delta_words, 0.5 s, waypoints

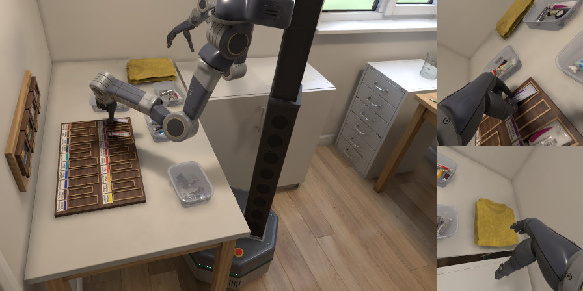R -123 651 1535, 0 100 0, -97 0 23, 96, tips 15 -12 123, 21 106 124, 4 106 125, -13 107 122, -28 104 102. L -350 770 1082, -6 100 -3, 22 -2 -98, 6, tips 15 -32 124, 15 -61 125, 6 -45 63, -10 -43 56, -22 -42 51. Base. Camera 804, 6 63 78, 100 -9 0

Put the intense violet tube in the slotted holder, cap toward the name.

R right 0 L right 0 open 9t500507500i500494500m500500501r500501501l500500501 B500500500
